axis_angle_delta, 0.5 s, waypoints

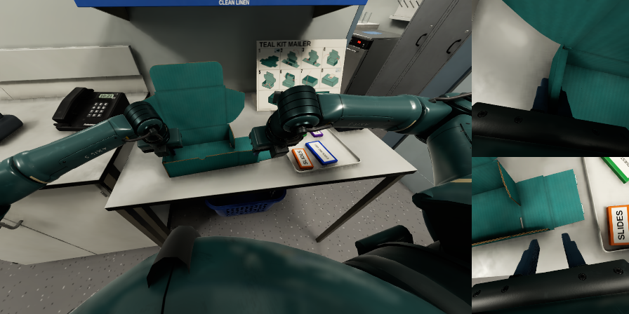R 402 -198 90, 47 -4 -88, -6 -100 1, 40. L 549 83 25, 43 -2 -90, -6 -100 -1, 9. Base. Head -17 46. Camera 106 -23 408, 67 -20 -72, -29 -96 0

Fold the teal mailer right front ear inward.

right position: 2.9 -0.9 -6.0; rotation: 0.07 0.93 0.36 1.5
left position: 0.0 0.1 -0.6; rotation: 0.41 -0.90 0.11 1.4; gripper: 0.7
head: 0.1 -0.1
